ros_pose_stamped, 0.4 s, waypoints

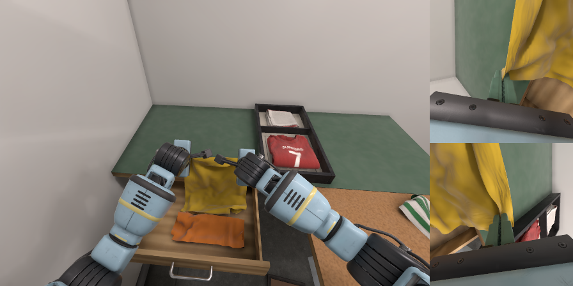R 623 -47 876, 70 5 -71, 71 -1 71, 2. L 626 147 895, 71 1 -70, -70 0 -71, 2. Base. Head 5 42. Camera 142 7 1411, 74 6 -67, 9 -100 0
right_pose: {position: {x: 0.6225, y: -0.0471, z: 0.8761}, orientation: {x: 0.651, y: 0.656, z: 0.288, w: 0.251}}
right_gripper: {position: 0.0022}
left_pose: {position: {x: 0.6259, y: 0.1474, z: 0.8953}, orientation: {x: -0.654, y: 0.651, z: -0.270, w: 0.274}}
left_gripper: {position: 0.0020}
base: {forward: 0.0000, left: 0.0000, turn_left: 0.000}
head: {pan: 0.087, tilt: 0.733}

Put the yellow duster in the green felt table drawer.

right_pose: {position: {x: 0.4895, y: -0.0469, z: 0.8058}, orientation: {x: 0.658, y: 0.664, z: 0.269, w: 0.233}}
right_gripper: {position: 0.0000}
left_pose: {position: {x: 0.4864, y: 0.1472, z: 0.8227}, orientation: {x: -0.660, y: 0.660, z: -0.253, w: 0.254}}
head: {pan: 0.086, tilt: 0.730}
